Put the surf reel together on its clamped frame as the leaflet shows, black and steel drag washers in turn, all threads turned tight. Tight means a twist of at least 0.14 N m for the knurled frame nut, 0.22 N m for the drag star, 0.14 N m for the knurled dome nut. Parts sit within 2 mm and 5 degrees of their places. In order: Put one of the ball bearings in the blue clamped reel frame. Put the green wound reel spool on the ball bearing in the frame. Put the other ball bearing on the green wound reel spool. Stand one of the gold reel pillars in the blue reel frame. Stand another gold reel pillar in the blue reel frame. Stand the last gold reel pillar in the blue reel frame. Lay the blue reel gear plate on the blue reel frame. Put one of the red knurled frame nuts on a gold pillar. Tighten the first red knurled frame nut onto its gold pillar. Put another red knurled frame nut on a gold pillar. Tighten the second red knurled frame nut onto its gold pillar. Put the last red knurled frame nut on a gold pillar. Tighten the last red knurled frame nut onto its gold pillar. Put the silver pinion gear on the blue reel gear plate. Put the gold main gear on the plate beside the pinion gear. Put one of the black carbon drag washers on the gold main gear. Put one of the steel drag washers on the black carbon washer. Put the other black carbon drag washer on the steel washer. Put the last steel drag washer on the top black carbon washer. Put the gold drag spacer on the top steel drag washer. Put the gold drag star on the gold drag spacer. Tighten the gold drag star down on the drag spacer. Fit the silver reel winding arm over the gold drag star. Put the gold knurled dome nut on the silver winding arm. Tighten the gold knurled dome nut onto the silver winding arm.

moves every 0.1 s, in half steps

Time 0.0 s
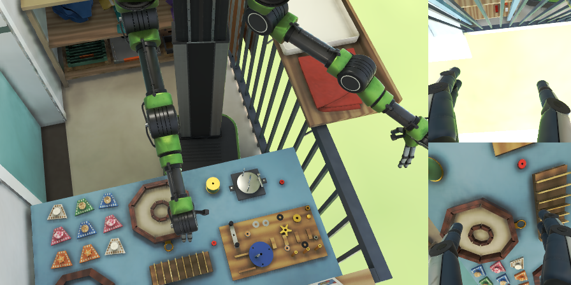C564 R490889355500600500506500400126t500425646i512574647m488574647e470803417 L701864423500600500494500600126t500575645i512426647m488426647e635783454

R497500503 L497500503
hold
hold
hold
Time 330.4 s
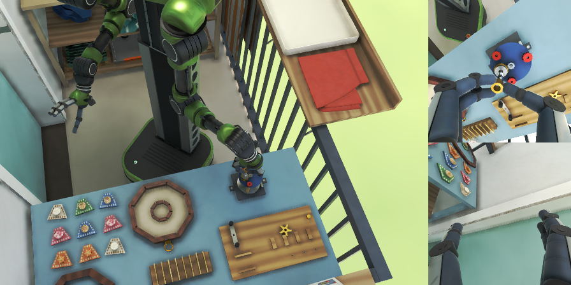C564 R366865450455514412470405500126t500425646i512574647m488574647e415834580 L549879403494600503593507463008t500512629i512486631m488488630e487856471

L500510500
L500514500501500501500
L500516500
L500516500
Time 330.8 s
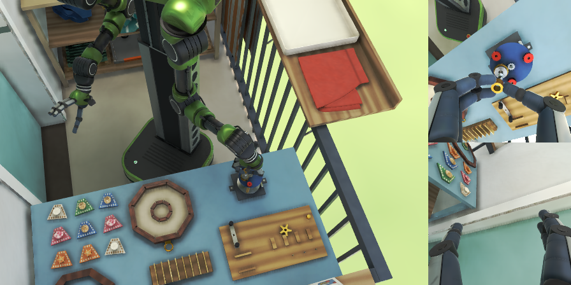C564 R366865450455514412470405500126t500425646i512574647m488574647e415834580 L549881403493600503593507463008t500512629i512486631m488488630e486856471

L500516500503500500500
L500518500t500498499i500505497
L500518500
L500518500501500501500
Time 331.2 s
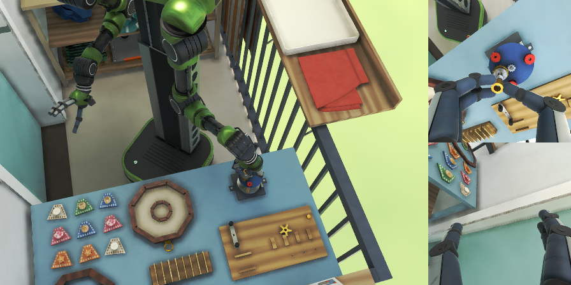C564 R366865450455514412470405500126t500425646i512574647m488574647e415834580 L549883403493600505593508463008t500513629i512487630m488488630e486856471

L500518500
L501518499501500501500
L501518499
L500518500
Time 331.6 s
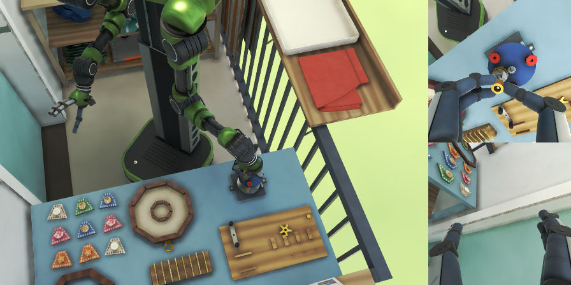C564 R366865450455514412470405500126t500425646i512574647m488574647e415834580 L549886403493600505593509463008t500513629i512487630m488488630e486856471

L500516500
L500516500
L500518500
L500518500
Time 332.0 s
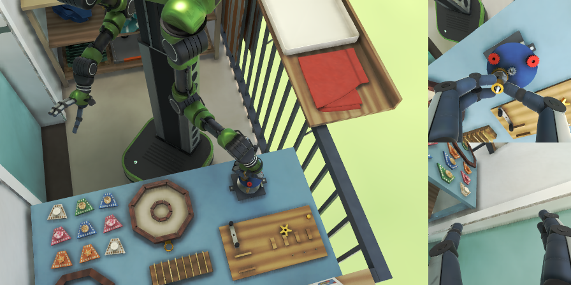C564 R366865450455514412470405500126t500425646i512574647m488574647e415834580 L549888403493600505593509463008t500513629i512487630m488488630e486856471

L500518500
L500518500
L500518500
L500516500
